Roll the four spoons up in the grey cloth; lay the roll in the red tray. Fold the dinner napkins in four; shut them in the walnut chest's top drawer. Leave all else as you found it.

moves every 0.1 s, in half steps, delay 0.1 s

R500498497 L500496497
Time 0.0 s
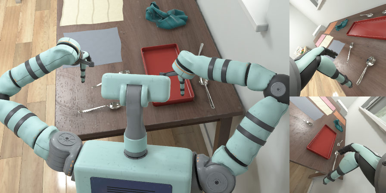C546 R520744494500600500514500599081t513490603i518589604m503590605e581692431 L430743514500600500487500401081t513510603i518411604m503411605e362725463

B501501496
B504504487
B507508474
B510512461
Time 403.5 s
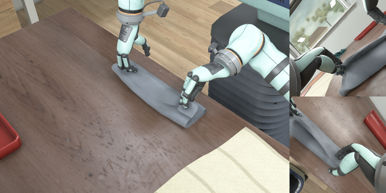C544 R490647434535590525431543442040t513513604i518566605m503566605e467611507 L514648395449579465560562551000t512469605i518460605m504460606e605652376

R513498510 L502498504e499494494
R513498510498500502500
R511500511496500502500 L502498502
R511500511496500502500
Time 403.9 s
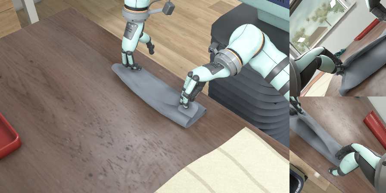C544 R492647437533591524430541441040t513513604i518566605m503566605e467610509 L515649396449579465560562551000t512469605i518460605m504460606e605651375

R511502509498500502500
R511502509497500504500e502514502
R509502509497500504500
R509504509497500504500
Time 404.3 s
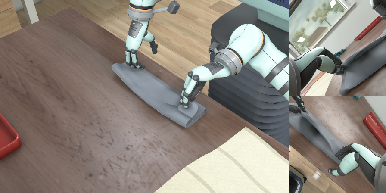C544 R494648438531593521429538440040t513513604i518566605m503566605e467612510 L515648396449579465560562551000t512469605i518460605m504460606e605651375

R511504509497500504500
R511504509
R509504509498500502500
R509506507498500502500
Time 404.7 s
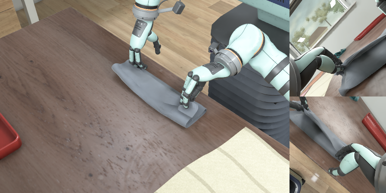C544 R496650440529594519428534440040t513513604i518566605m503566605e467613511 L515648396449579465560562551000t512469605i518460605m504460606e605651375

R509506507498500502500
R509504507498500502500
R507502507498500502500
R507502505
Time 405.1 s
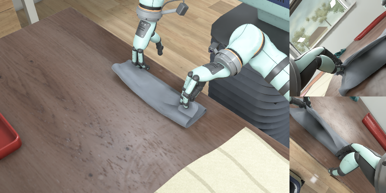C544 R498651441527595518427532439040t513513604i518566605m503566605e467614512 L515648396449579465560562551000t512469605i518460605m504460606e605651375

hold
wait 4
R502498500
hold
hold
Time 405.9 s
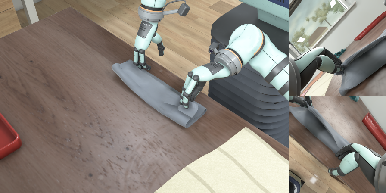C544 R498652442526595518427532439040t513513604i518566605m503566605e467614512 L515648396449579465560562551000t512469605i518460605m504460606e605651375

hold
R502490500t500497500i500502500m500502500
R502484500 L502496500
R502478500502500498500 L502494500498500502500
R504470499503500496500
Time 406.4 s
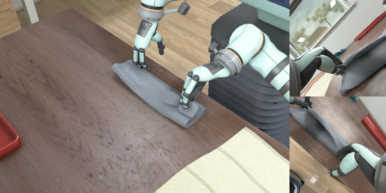C544 R498651441526595518427532439043t513512604i518567605m503567605e467613512 L515648396449579465560562551000t512469605i518460605m504460606e605651375

R504466498503500494500 L502494500498500502500
R503464496503500494500 L502494500498500502500
R501468490503500492500 L500494500498500502500
R497474480505502491500 L500494500498500502500
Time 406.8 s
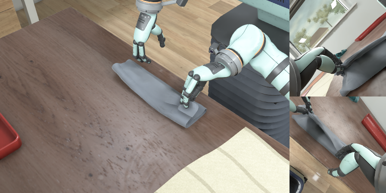C544 R499644441531593520429536440044t513511604i518567605m503568605e466608511 L515648395447577464559563550000t512469605i518460605m504460606e605651375

R494482469507502489500e506502467 L502494500497500504500
R491488461508500487500 L502494500
R488490457508500487500 L500494500498500502500
R488490455507502489500 L500492500498500502500
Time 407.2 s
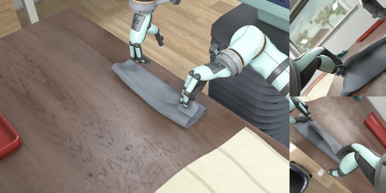C544 R497641434539589525432546443044t513511604i518567605m503568605e467606504 L514647395446575463558566549000t512469605i518460605m504460606e605651375

R488492455506502487500 L502492500498500502500
R488492455508502487500 L502494500498500502500
R488492455508502487500 L500494500496500502500
R488492455507502489500 L500494500
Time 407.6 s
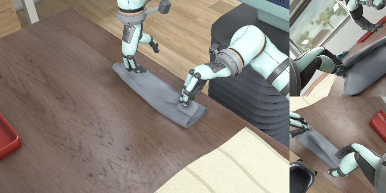C544 R495639424548582530437556447044t513511604i518567605m503568605e470605495 L514646395444574462557567548000t512469605i518460605m504460606e605650374

R490492457507502489500 L500494500499500504500
R493494459507502489500 L500494500
R497500462507500489500 L502494500498500502500
R504508465507500489500
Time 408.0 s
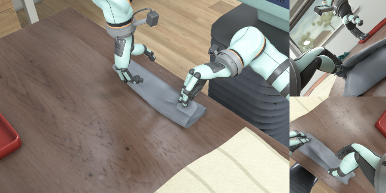C544 R492638414556575534442565452044t513511604i518567605m503568605e476603484 L514646394443572461555569547000t512469605i518460605m504460606e606650374

R510512466505502491500
R512514470505502493500 L500496502
R512516470505500493500
R512516470505500493500 L500496502
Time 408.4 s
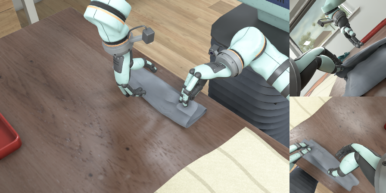C544 R494641406562568538447572456044t513511604i518567605m503568605e482604474 L514645394443572461555569547000t512469605i518460605m504460606e606650374

R515516472505502493500
R515516474505502493500 L500496502
R515512478503500494500
R514510486503500494500
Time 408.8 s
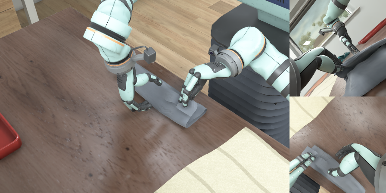C544 R496645399566563541452578460044t513511604i518567605m503568605e492604464 L514645394443572461555569547000t512469605i518460605m504460606e606650374

R516508496503500496500 L500496502
R514506502502500498500
R511504505 L500496502
R509500507500500500500
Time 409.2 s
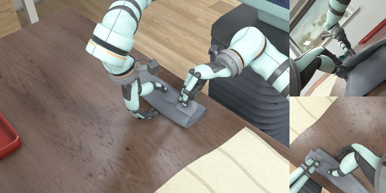C544 R499647396569559542455581462044t513511604i518567605m503568605e499604459 L514645394443572461555569547000t512469605i518460605m504460606e606650374

hold
hold
hold
hold
R505496507
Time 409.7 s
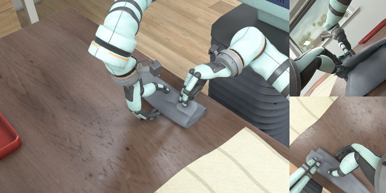C544 R500648396569559543455581462044t513511604i518567605m503568605e499605459 L514645394443572461555569547000t512469605i518460605m504460606e606650374

R509496511502500498500
R512496513
R514494514
R516494516502500500500
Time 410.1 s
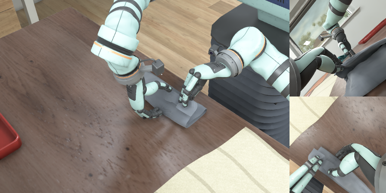C544 R502647397569558543456581462044t513511604i518567605m503568605e497606461 L514645394442572461555569547000t512469605i518460605m504460606e606650374

R516494516
R516494514502500498500
R516496514
R514496514502498498500
